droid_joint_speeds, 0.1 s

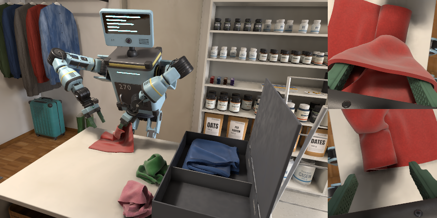R joints 136 33 -138 121 104 -21 158, 400 -86 900, 0 50 -86, 100 -1 0, 80. L joints 137 31 -139 119 112 -22 152, 409 82 904, -1 -50 -87, -100 0 1, 80. Torso joints 444. Base. Camera 1453 667 1467, -90 -28 -35, -31 95 4

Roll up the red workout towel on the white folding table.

[0.00, 0.00, 0.00, 0.00, -0.01, 0.00, 0.01, 0.27, -0.07, 0.12, 0.01, 0.02, -0.02, 0.04, -0.10, 0.27, 0.000, 0.000, 0.000, 0.00]
